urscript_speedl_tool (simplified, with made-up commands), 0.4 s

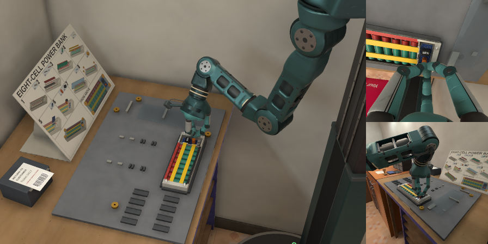R 39 1200 1224, 0 100 0, 58 0 82, 0, tips 0 -6 152, 6 3 153, -6 3 153. Base. Camera 1267, 0 68 73, 100 0 0

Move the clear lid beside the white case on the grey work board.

speedl(in_tool([0.107, 0.033, -0.022, 0.02, 0.01, 0.56]), a=5)
rq_move(85)
set_thumb([0.000, -0.201, 0.028])
set_index([0.187, 0.109, 0.041])
set_middle([-0.189, 0.108, 0.043])
set_base([0.000, 0.000, 0.000])
